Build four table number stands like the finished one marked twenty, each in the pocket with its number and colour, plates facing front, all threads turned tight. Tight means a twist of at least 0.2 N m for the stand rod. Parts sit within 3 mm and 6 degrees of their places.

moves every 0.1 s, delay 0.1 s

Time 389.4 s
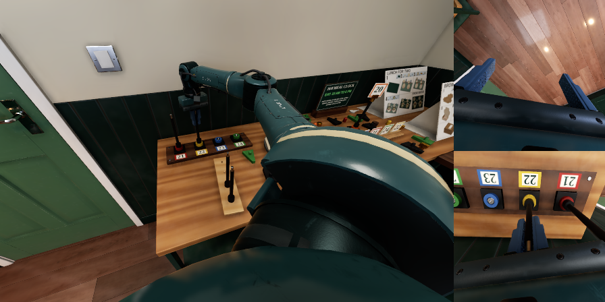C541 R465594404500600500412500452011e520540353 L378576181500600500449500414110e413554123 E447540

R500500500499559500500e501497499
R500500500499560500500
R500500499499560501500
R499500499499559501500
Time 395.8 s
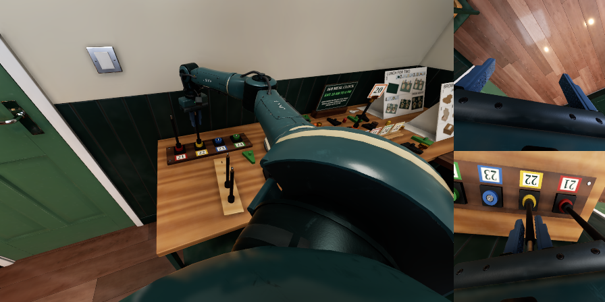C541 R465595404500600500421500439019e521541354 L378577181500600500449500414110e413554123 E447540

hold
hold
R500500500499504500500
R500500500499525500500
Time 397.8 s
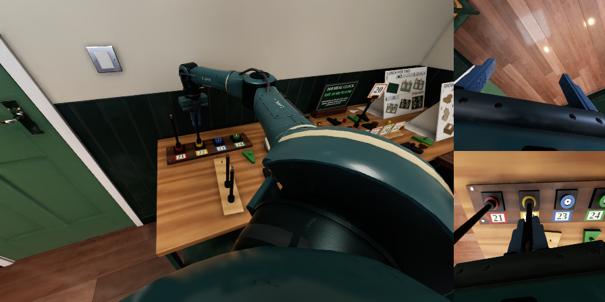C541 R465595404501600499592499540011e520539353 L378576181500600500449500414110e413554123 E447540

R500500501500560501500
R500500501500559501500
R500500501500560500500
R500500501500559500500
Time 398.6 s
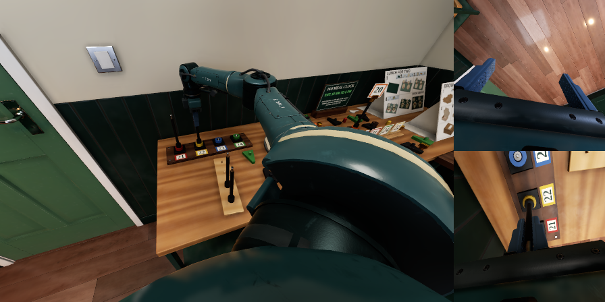C541 R465595404500600500518500402011e520539353 L378576181500600500449500414110e413554123 E447540

R500500500499555500500
R500500500499534500500
R500500500500512500500
R500500500500502500500
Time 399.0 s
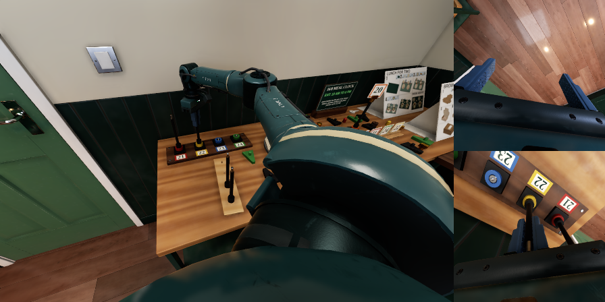C541 R465595404500600500456500410011e520539353 L378576181500600500449500414110e413554123 E447540

hold
R500500500500500500510
R500500500500500500508
hold
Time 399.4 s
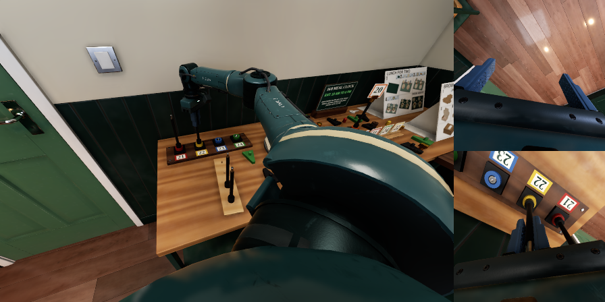C541 R465595404500600500455500411018e520538353 L378576181500600500449500414110e413554123 E447540

hold
R500500500500496500500
R500500500500475500500
R500500500501453500500
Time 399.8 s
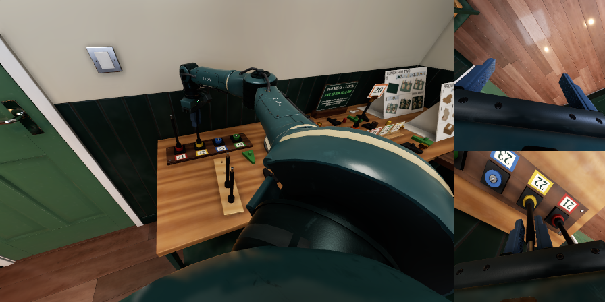C541 R465595404500600500462500408019e520538353 L378576181500600500449500414110e413554123 E447540

R500500500501443500500
R500500500501441500500
R500500500500440500500
R500500500500440500500
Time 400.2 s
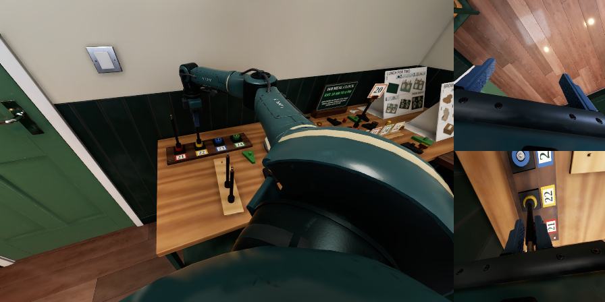C541 R465595404500600500544500410019e520539353 L378576181500600500449500414110e413554123 E447540

R500500500501440500500
R500500500501440501500
R500500500501440501500
R500500500501441500500
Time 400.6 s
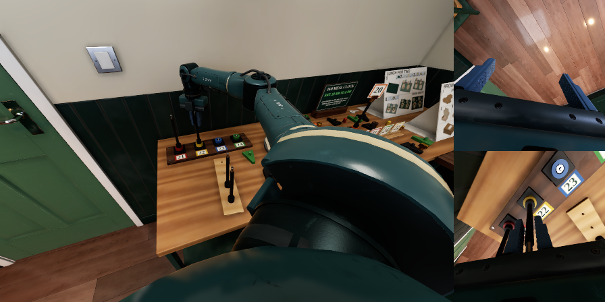C541 R465595404500600500598500479019e520540353 L378576181500600500449500414110e413554123 E447540

R500500500501441500500
R500500500501440500500e499496500
R500500500501441500500
R500499500501440500500
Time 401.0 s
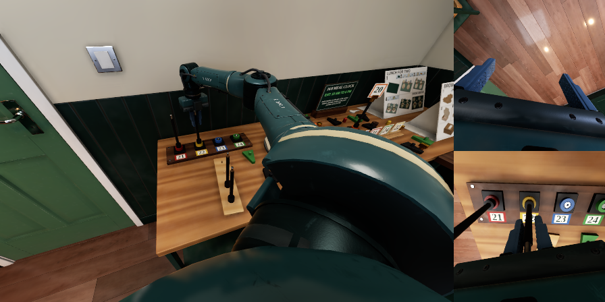C541 R465595404500600500577500563019e520539353 L378576181500600500449500414110e413554123 E447540

R500500500500440500500
R500500500500441500500
R500500500501441501500
R500500500501440501500
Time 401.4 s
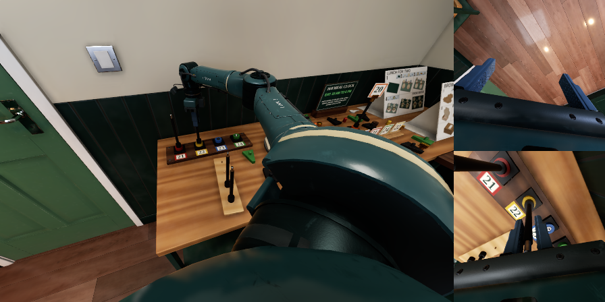C541 R465594404500600500499500600019e520539353 L378576181500600500449500414110e413554123 E447540

R500500500501440500500
R500501500501441500500
R500500500501441500500
R500500500501440500500
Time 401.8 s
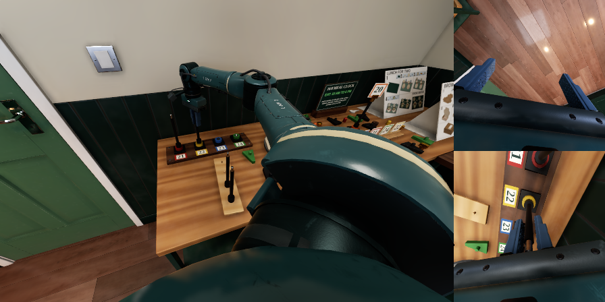C541 R465595404500600500422500562019e521540353 L378576181500600500449500414110e413554123 E447540

R500500500501440500500
R500500500500441500500
R500500500500440500500
R500500500501445500500e500497500
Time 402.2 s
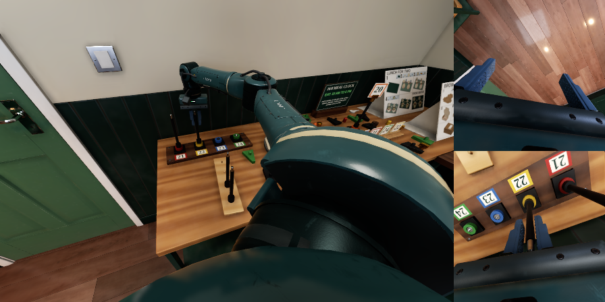C541 R465594404500600500403500477019e520540353 L378576181500600500449500414110e413554123 E447540

R500500500501466500500
R500500500500487500500
hold
hold
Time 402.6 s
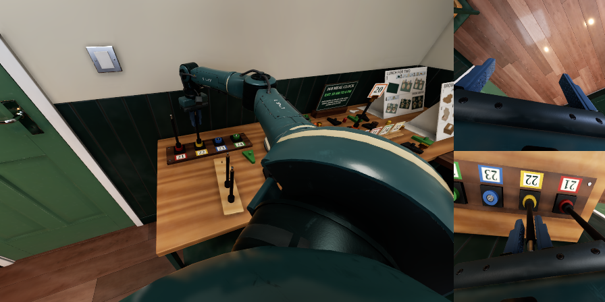C541 R465595404500600500421500438019e520540353 L378576181500600500449500414110e413554123 E447540

R500500500500501500481
hold
hold
hold
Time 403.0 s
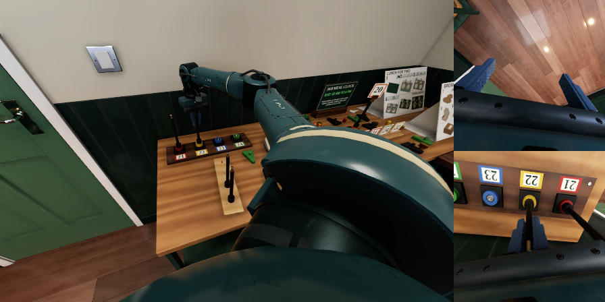C541 R465595404500600500421500439012e520540353 L378576181500600500449500414110e413554123 E447540

R500500500500504500500
R500500500500525500500
R499500500500547500500
R499500500499557500500
